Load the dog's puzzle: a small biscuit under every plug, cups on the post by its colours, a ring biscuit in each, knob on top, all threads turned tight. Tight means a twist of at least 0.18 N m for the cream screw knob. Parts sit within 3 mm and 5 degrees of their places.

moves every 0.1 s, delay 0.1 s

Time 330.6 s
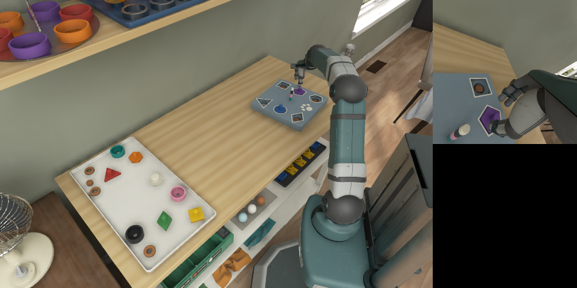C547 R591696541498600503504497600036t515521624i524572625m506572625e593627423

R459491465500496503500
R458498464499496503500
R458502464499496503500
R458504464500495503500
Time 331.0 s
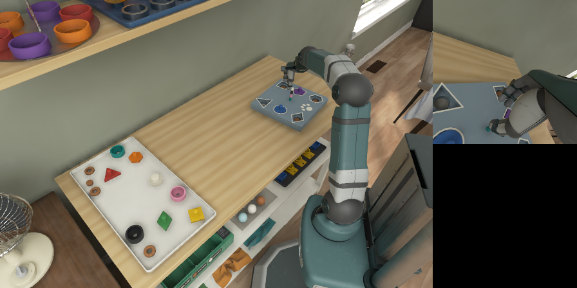C547 R575691526495600503499497600035t515522624i524571625m506572625e588618410

R459505463500495503500
R459505462499495503500
R460505462499494503500
R460505460499494503500
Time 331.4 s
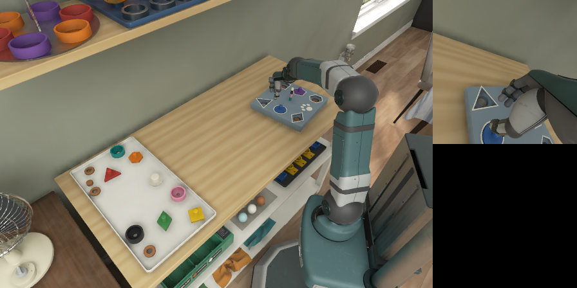C547 R558693510490599503492496600035t515522624i524571625m506572625e586612398

R462505459499494503500
R463505458499493502500
R464505458499493502500
R464505456499493503500
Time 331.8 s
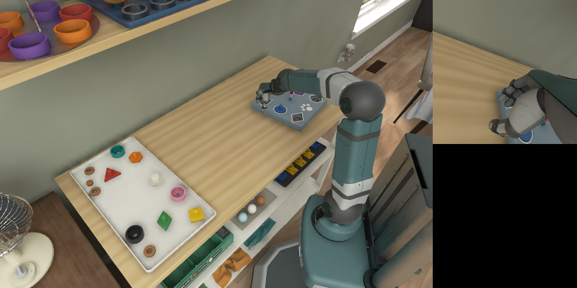C547 R542695492487599501482496598034t515522624i524571625m506572625e585609387

R465505455498493503500
R467504454498492502500
R468505454499492502500
R469505453499491503500
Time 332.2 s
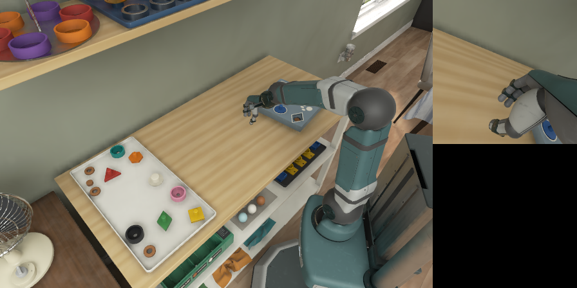C547 R528697473483599498472497596034t515522624i524571625m506572625e586608378

R469504452498491502500
R470504451498490502500
R471504451498490502500
R472504450498490502500
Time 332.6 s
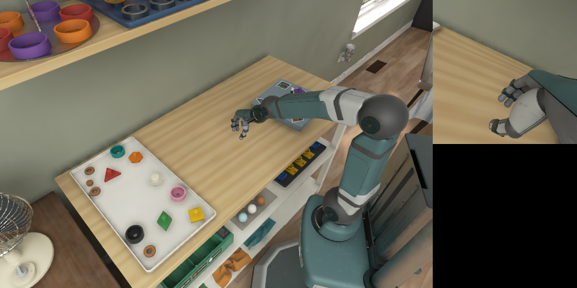C547 R516699453481598494459497591034t515522624i524571625m506572625e590607371

R473504450498489502500
R473504449498489502500
R473504448498489502500
R474504448498488502500
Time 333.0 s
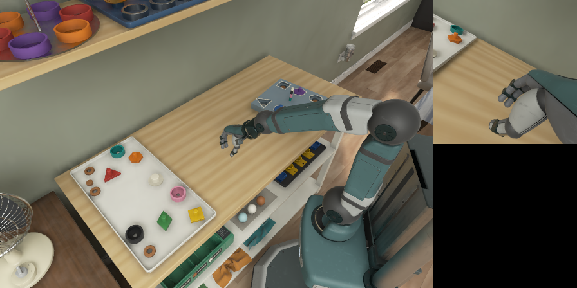C547 R506701432480597489445498584034t515522624i524571625m506572625e594607367

R474504448498488502500
R473504449497488502500
R473505449497488501500
R473506448498488501500
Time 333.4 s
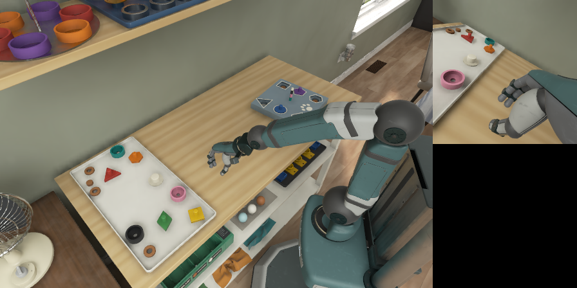C547 R496703411480596483431499573034t515522624i524571625m506572625e595607367

R473507448498488501500
R474509450498488501500
R475511454498489501500
R479511463498492501500
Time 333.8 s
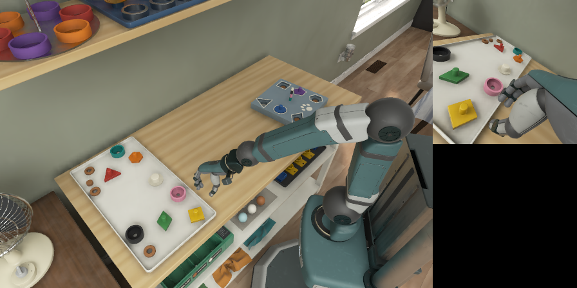C547 R485706390483596477419500559034t515522624i524571625m506572625e590607369

R484509474499494501500
R491505486
hold
R499500498
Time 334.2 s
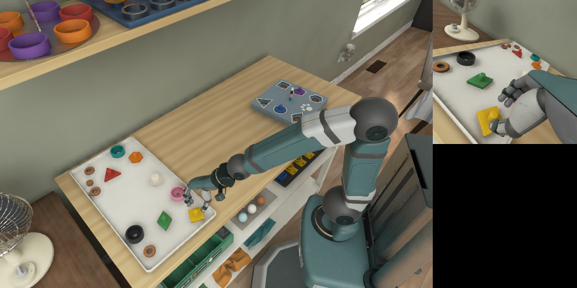C547 R479710379484595474414500552034t515522624i524571625m506572625e583607370

hold
R500500499
hold
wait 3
R499505499500500500500t500505500i500496500m500496500
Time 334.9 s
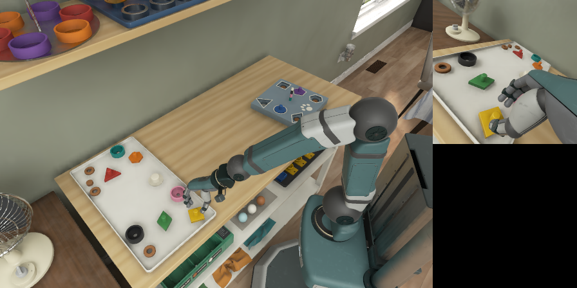C547 R479710379484595474414500552034t515522624i524571625m506572625e583607370

R499510499
R499513500t500505500i500495500m500496500
R499513500t500504500i500495500m500496500
R500510500t500504500i500495500m500496500
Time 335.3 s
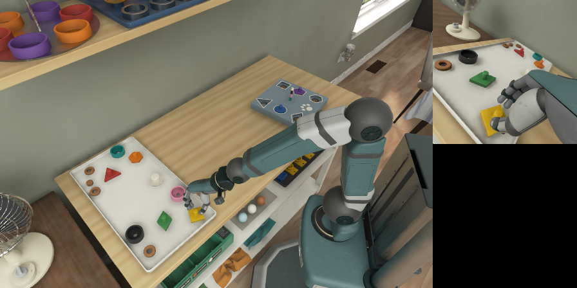C547 R478713378484595474414500551026t515526624i524567625m506568625e580608370

R500507500t500504500i500495500m500496500
Rt500504500i500495500m500496500
Rt500504500i500495500m500496500
Rt500504500i500495500m500496500
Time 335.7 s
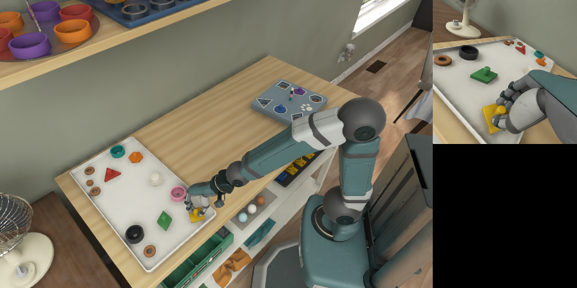C547 R478717378484595474414500551017t515531624i524562625m506563625e577608371

Rt500504500i500495500m500495500
Rt500502500i500495500m500495500
Ri500499499m500500499
Rt500506498i499498499m500499499
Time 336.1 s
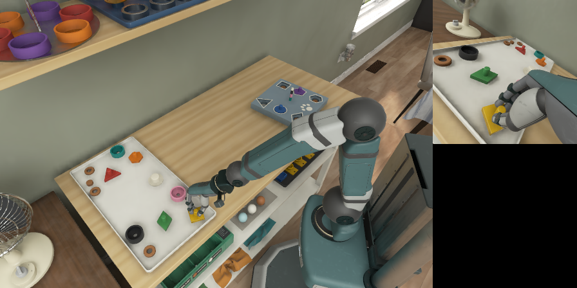C547 R478717378484595474414500551010t515533625i524557626m506559626e577608371

R500500500501499499500t501510497i499498498m500498498
R500500500504495498500i499497499
R499500499507491496500i499496499m500496499
R499500499508488496500t500507498i499495499
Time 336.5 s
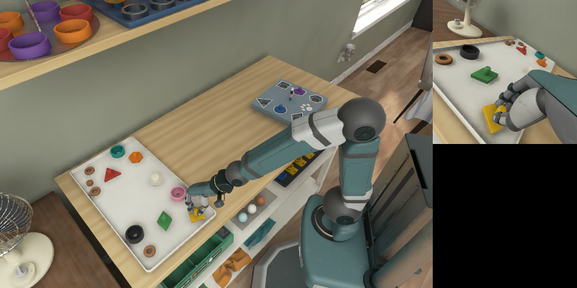C547 R478717378486596476413500549009t515535624i524557625m506560625e577608371

R498499499509487496500
R499499498509486496500m500496498
R499500498510486497500
R499500498510486498500
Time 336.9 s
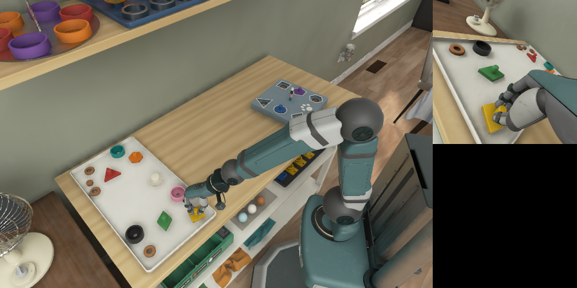C547 R478716378496599487405500531008t515535624i524556625m506560625e576608371

R500500498509486498500
R500500498510486498500
R500500498510486499500
R500500498510486500500
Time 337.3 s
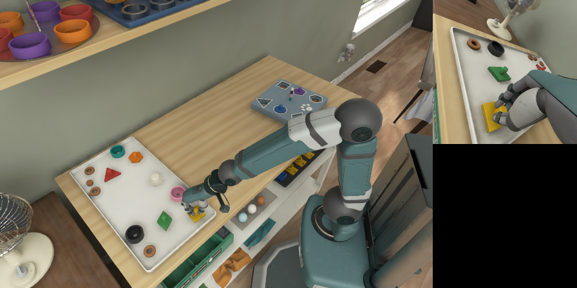C547 R478717378500600501401500510008t515535624i524556625m506560625e575608370

R500500498509487500500
R500497499503496500500
R500493500496505500500
R500488501494509500500
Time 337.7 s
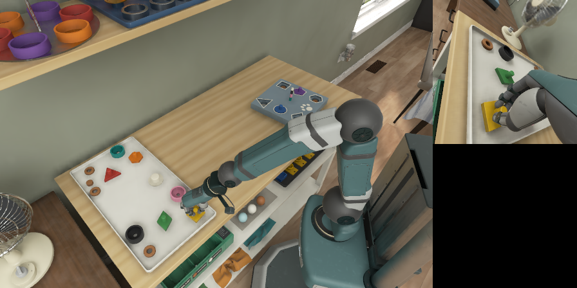C547 R478716378499599512400500495008t515535624i524556625m506560625e576608370

R500485501494509500500
R500490501496506500500
R500496501
hold
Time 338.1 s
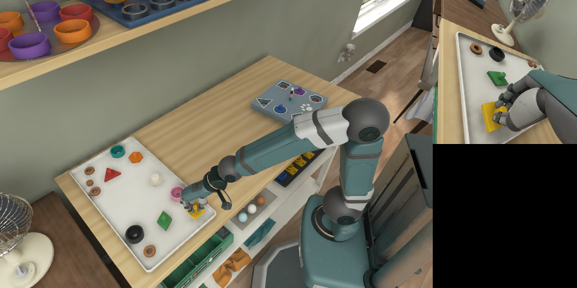C547 R478711378500600504400500506008t515535624i524556625m506560625e579608370

Ri500498499
hold
hold
hold
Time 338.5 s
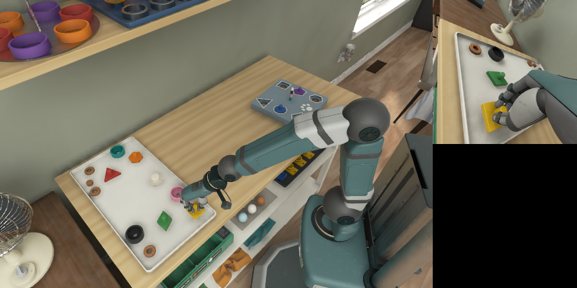C547 R478711378500600504400500507008t515535624i524556625m506560625e579608370

R500500501
hold
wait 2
R503493508500502500500
R508486518500505500500
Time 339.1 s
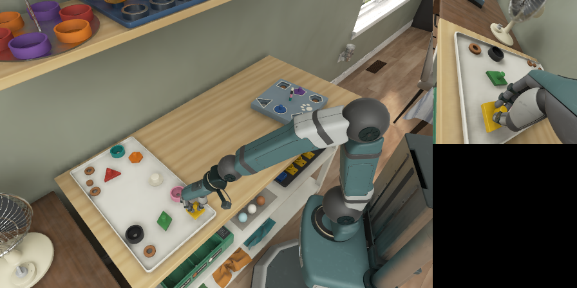C547 R478711379500600504400500507008t515535624i524556625m506560625e579608370

R514485532500509500500
R518490544500512499500
R520493550500514499500
R522495552500515500500
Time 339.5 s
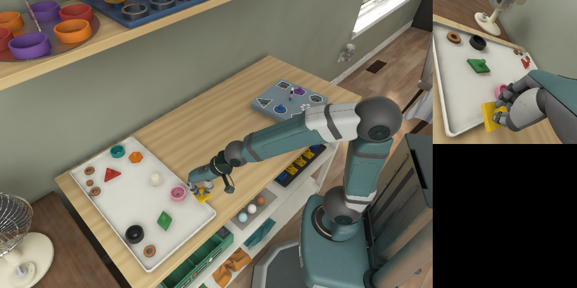C547 R484706393501600503402500521008t515535624i524556625m506560625e585607370

R523497554500516500500
R523499555500516499500
R523499555500515499500
R524499555500515500500
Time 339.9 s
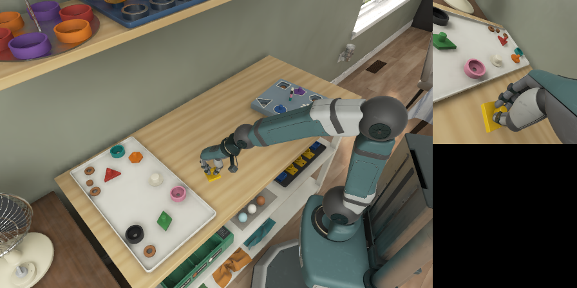C547 R493704414502600502410501543008t515535624i524556625m506560625e588607370

R524499555500515500500
R524500555500515500500
R525500556500514500500
R526499555500514499500
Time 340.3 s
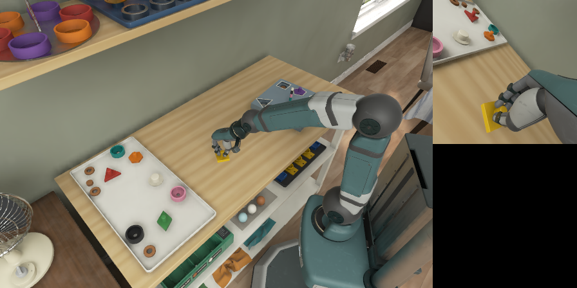C547 R502704436502600501421501562008t515535624i524556625m506560625e586607372

R526499554500514500500
R527500554500513500500
R528500553500513500500
R529500553500512500500
